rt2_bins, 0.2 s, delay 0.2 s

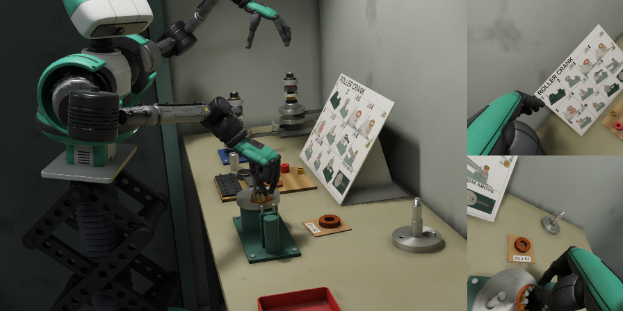R 486 -235 119, 2 0 -100, 98 -21 2, 0, tips 16 38 125, 17 55 126, 6 45 63, -10 43 56, -22 42 51. L 480 294 384, 0 -1 -100, -100 1 0, 96, tips 15 12 123, 21 -106 124, 4 -106 125, -13 -107 122, -28 -104 102. Base. Camera 581 -1564 660, -12 94 -32, 99 10 -8

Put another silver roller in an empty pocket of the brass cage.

0 128 128 130 128 128 128 255 128 128 128 128 128 128 128 128 128 128 128 128 128 128 128 128 128 128 128 128 128 0 128 128 128 128 128 128 128 128 128 128 128 128 128 128 128 128 128 128
